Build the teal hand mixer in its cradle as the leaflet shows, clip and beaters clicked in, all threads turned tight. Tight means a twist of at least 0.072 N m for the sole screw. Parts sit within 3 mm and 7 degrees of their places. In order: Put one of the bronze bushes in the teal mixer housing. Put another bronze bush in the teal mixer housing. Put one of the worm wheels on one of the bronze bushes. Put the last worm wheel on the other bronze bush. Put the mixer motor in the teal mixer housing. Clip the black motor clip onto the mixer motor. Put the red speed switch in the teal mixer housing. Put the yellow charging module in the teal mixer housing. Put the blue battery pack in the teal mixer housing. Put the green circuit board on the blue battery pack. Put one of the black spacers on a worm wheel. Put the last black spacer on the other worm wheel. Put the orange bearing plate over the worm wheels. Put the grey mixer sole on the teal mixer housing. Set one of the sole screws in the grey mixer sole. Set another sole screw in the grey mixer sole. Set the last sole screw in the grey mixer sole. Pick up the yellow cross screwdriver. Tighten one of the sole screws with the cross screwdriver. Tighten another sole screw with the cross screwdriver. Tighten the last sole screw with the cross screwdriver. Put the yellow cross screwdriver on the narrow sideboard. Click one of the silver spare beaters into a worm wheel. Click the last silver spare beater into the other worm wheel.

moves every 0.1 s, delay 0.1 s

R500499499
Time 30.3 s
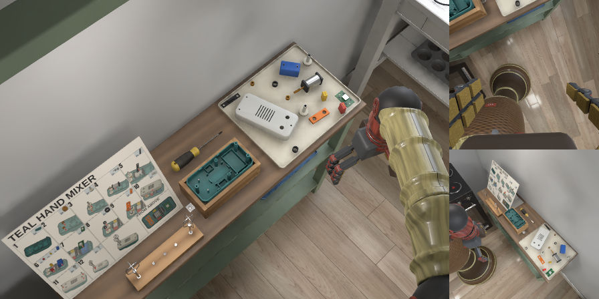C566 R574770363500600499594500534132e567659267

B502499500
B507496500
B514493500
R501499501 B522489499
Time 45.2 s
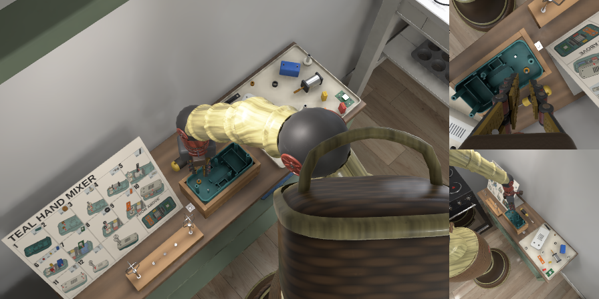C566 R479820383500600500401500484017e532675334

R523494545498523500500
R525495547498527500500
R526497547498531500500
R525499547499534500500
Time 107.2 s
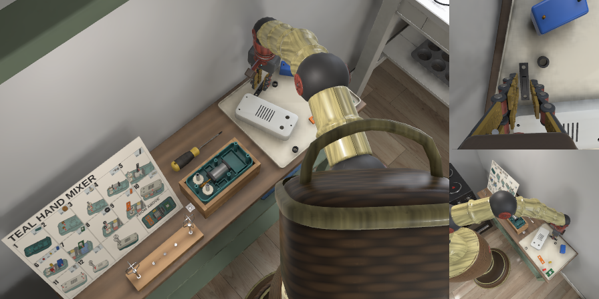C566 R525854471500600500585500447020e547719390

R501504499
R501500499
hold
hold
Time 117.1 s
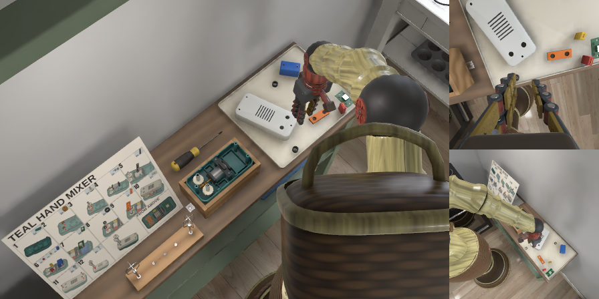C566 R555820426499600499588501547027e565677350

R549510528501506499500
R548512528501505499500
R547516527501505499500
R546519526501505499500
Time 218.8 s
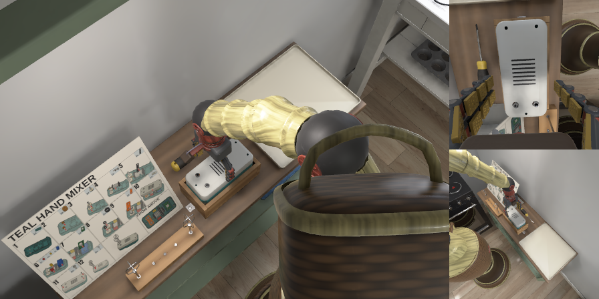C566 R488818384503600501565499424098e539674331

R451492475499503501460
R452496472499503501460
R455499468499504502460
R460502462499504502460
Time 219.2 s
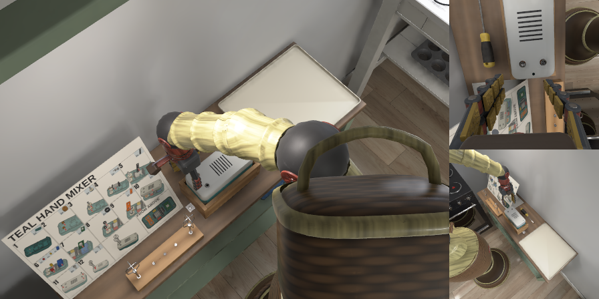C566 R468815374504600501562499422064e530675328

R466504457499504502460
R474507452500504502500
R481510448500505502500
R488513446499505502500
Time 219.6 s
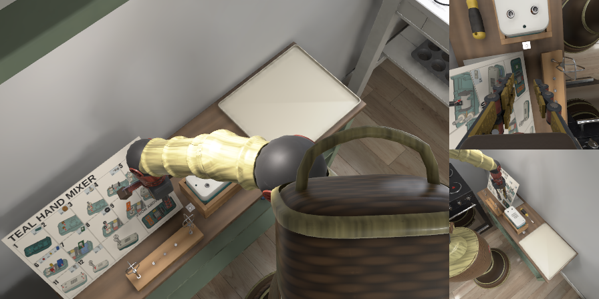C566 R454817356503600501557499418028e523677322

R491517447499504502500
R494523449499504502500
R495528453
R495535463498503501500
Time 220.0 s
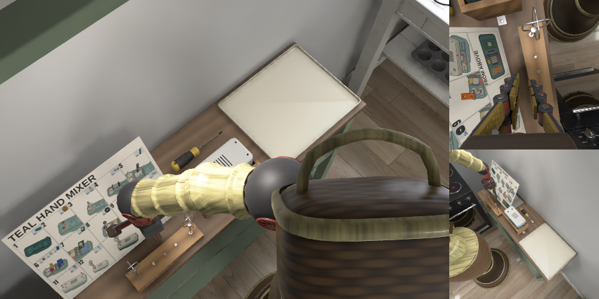C566 R449825335501600501552501415016e519679314

R495537475
R498532487499502501500
R500522495
R502509499
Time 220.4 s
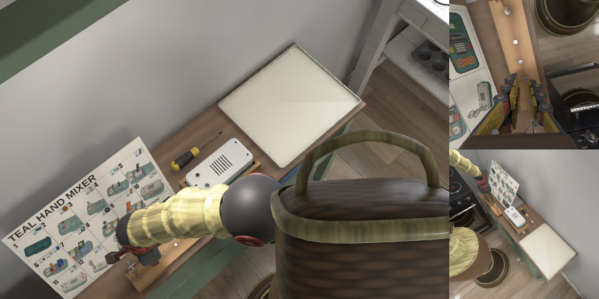C566 R447839324501600500550500413015e510686311

R503502500
hold
hold
R501504499
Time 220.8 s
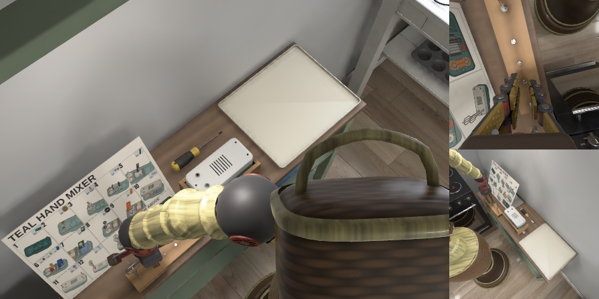C566 R448842323500600500549500413015e509687311

R502509499
R502513500
R501512500
R502511500
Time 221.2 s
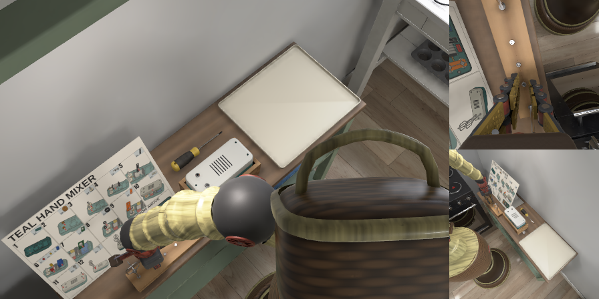C566 R448846323500600500549500413015e507690312

R502508500
R501503500
hold
hold
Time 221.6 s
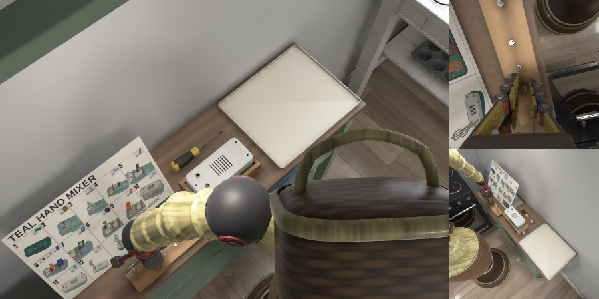C566 R448850324500600500549500413015e504692312

hold
hold
R502499499500500500492
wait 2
R501498499
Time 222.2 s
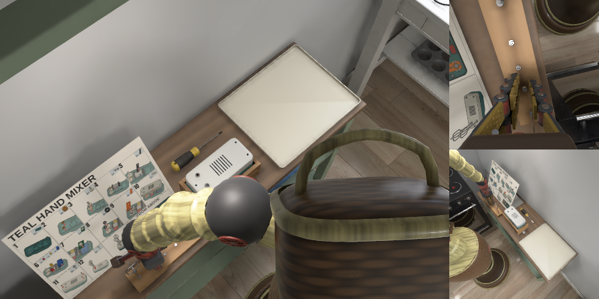C566 R448850324500600500549500413015e504692312

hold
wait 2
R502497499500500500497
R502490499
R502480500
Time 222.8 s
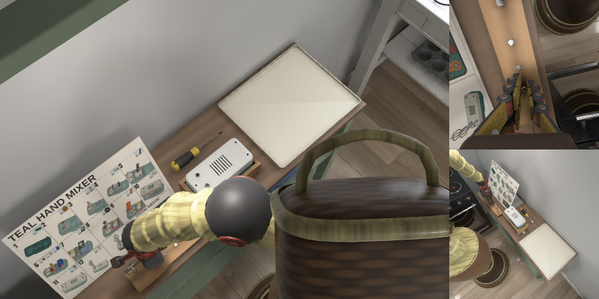C566 R448850323500600500549500413008e505692312

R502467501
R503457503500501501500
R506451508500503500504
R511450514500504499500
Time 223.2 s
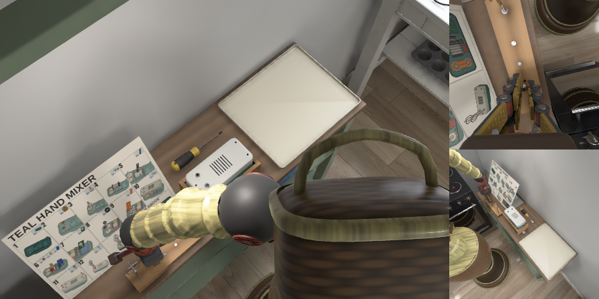C566 R448838324499600500549500413009e512685311

R514453521500505499500
R517457526500505500500
R521462531500505499500
R524467535500505499500
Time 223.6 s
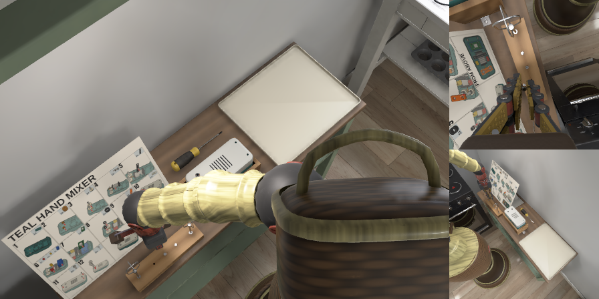C566 R453820332499600500543500410008e525675312

R525474539501506499500
R527479542501506499500
R528486543501505499500
R528491544501505499500
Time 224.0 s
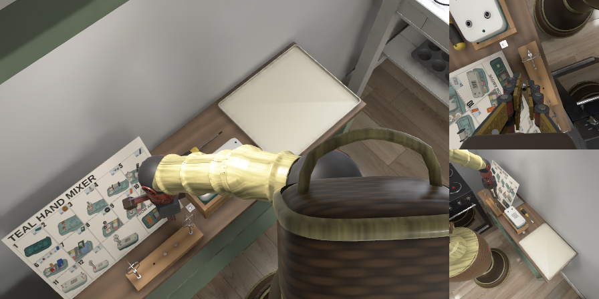C566 R462809348499600499536500407008e535670315

R529498544501505499500
R528505543501504499500
R523515536501503500500
R517522526501502500500
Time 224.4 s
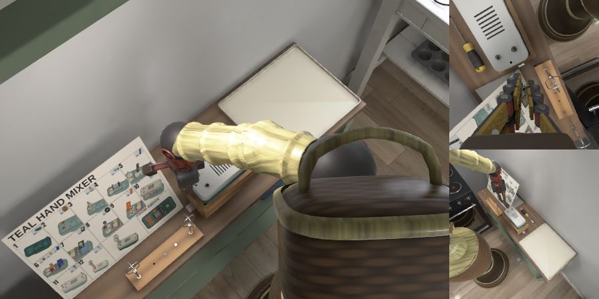C566 R472807363499600499530499405008e539670321

R510523513
R504518504
R501509500
hold
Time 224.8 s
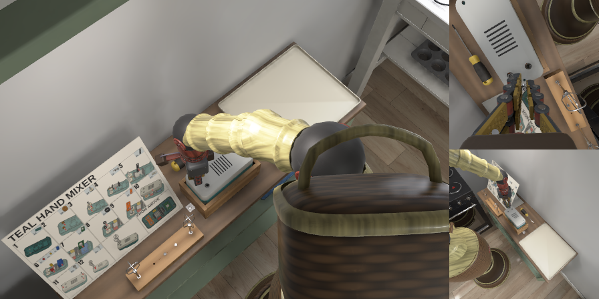C566 R477816373500600499528500404008e536673326

R502499499
hold
hold
R502501500
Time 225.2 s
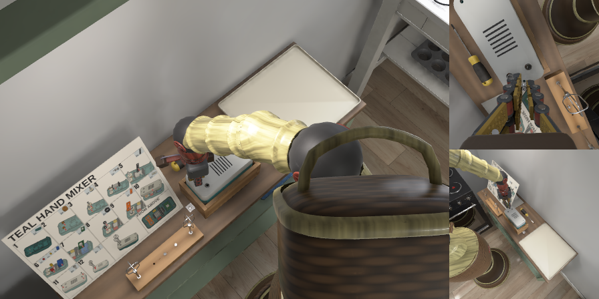C566 R477817373500600500528500404008e536673327

R503503500
R503504499
R502503499
R501503499
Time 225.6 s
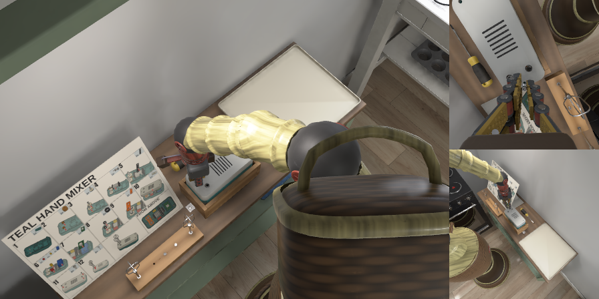C566 R478819373500600500528500404008e536674327

R501503499
R502503499
R502502500
R501502500
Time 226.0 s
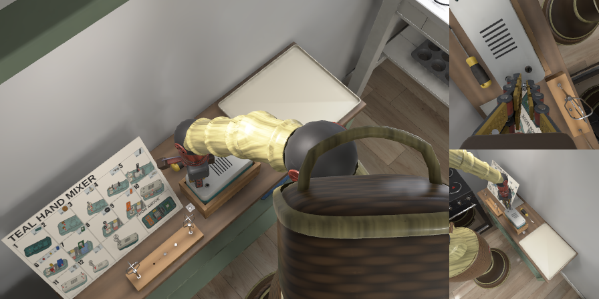C566 R477821373500600500528500404008e535675328

R501502500
R501502499
R501502499
R501498499
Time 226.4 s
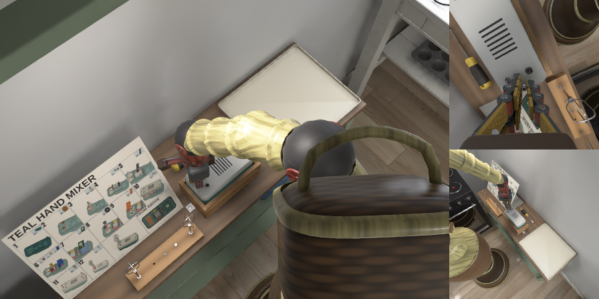C566 R478822373500600500528500404008e534675329

hold
hold
hold
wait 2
R502499499
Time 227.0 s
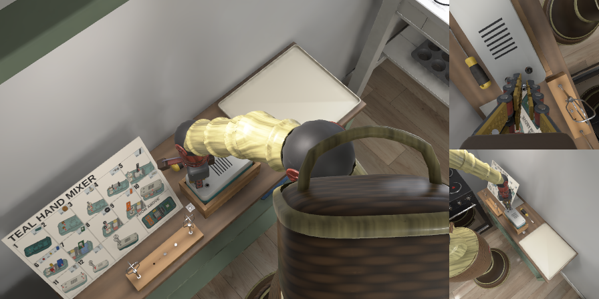C566 R477822373500600500528500404008e534675329

R502500499
hold
R501501499
R501501499
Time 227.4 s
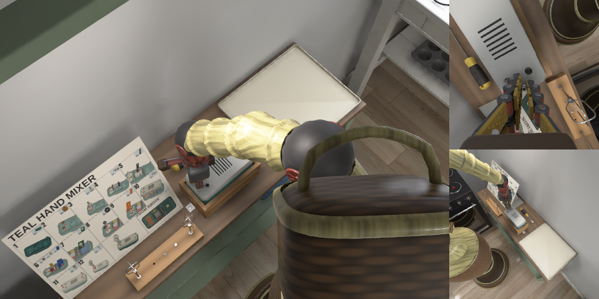C566 R478823373500600500528500404008e534675329

R501502499
R501501500
R502501500
R502501500
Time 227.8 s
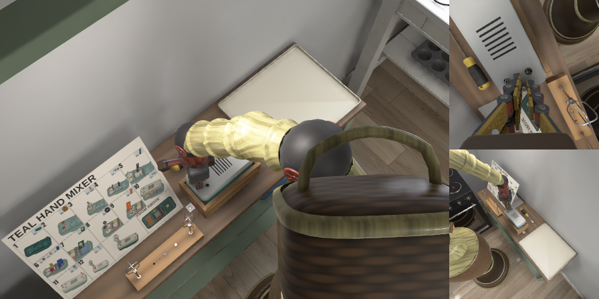C566 R477824373500600500528500404008e533676329

R502501500
R501501500
hold
hold
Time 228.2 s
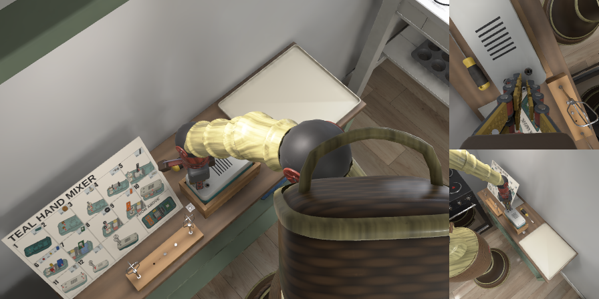C566 R478824373500600500528500404008e533676330

hold
R502501499
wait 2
R502500499
hold
R501501499
hold
R502501499
R502500500
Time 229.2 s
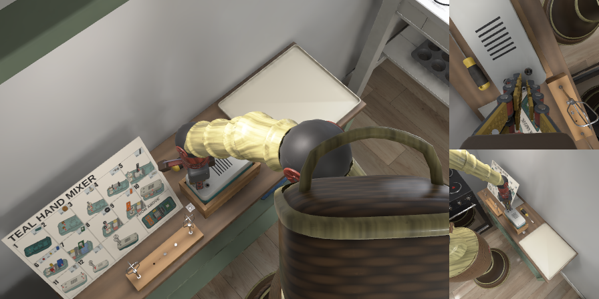C566 R478824373499600500528500404008e533676329

R502501500
R503501500
R503501499
R503501498
hold
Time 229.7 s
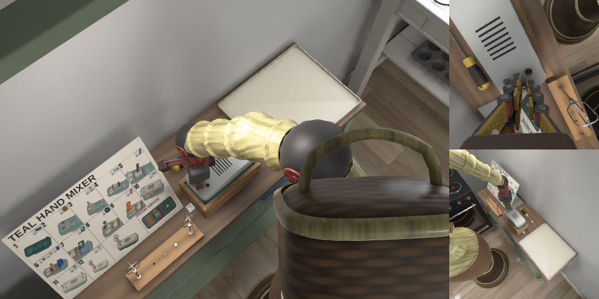C566 R478824373499600500528500404008e533676329

R502501498
hold
R501501497
R501501498
R500501498
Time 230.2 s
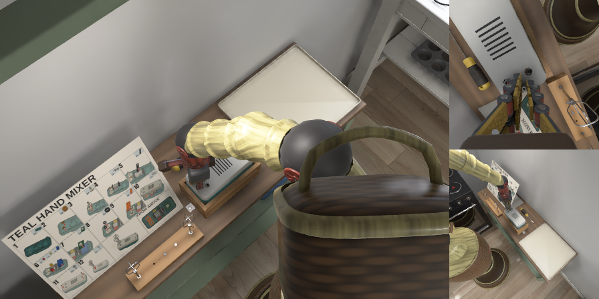C566 R478824373499600500528500404008e533676329

R500501499
R500501500
hold
R500501501
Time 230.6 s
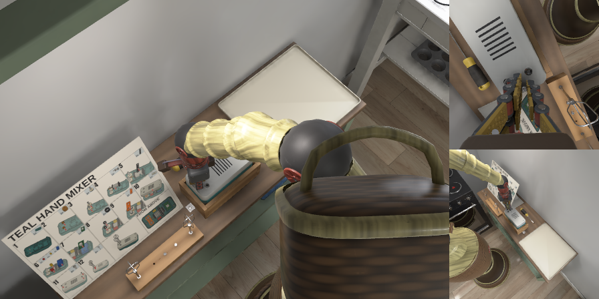C566 R477824373500600500528500404008e533676329

R500501502
R501500502
R502500502
hold
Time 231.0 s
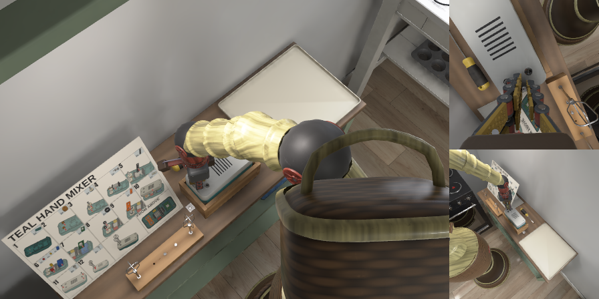C566 R477824373500600499528499404008e532677330

R503500503
R504500502
R504500501
R503500499
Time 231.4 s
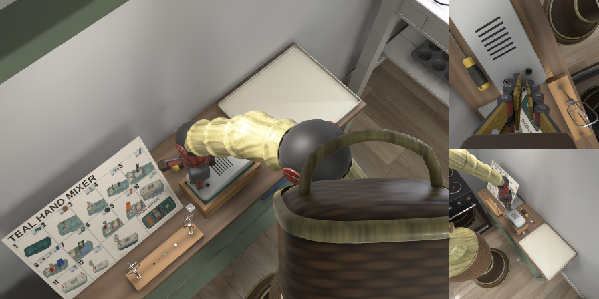C566 R478824373499600499528499404008e533676330

R503500498
R502500497501499499500
hold
R501501496
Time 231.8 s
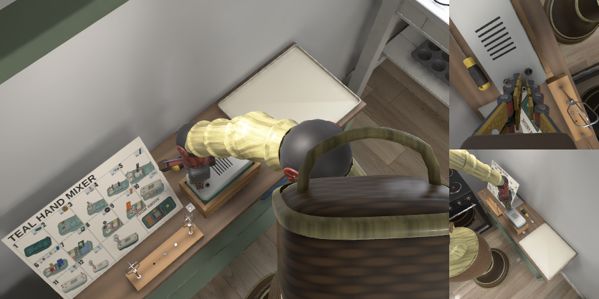C566 R478824373499600500528500404008e533676329

hold
R501501497
hold
R502501497
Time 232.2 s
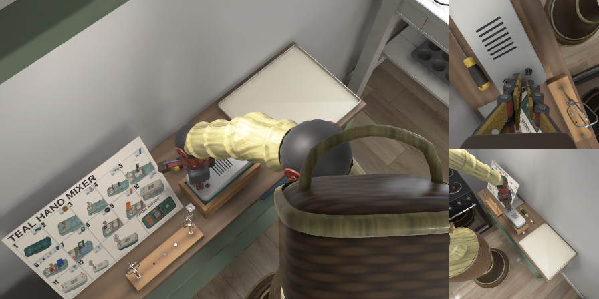C566 R478824373500600501529501404008e533676329

R501501496
hold
R500502497
R500501496
hold
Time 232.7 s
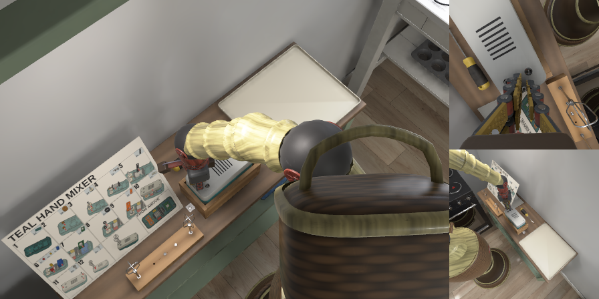C566 R478824372500600501529501404008e533676329

R498501497
R501498499500500500500
hold
hold
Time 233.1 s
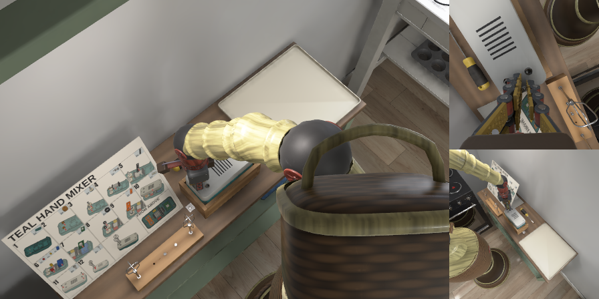C566 R477824372501600501529501404008e532676329

hold
hold
R501498499500500501510
R501498499500500501507
hold
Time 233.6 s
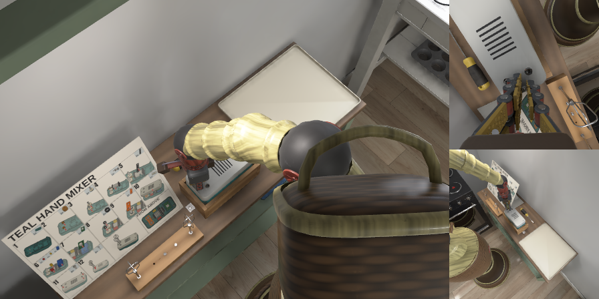C566 R477824372500600501529501404008e533676329

hold
hold
hold
R502496499
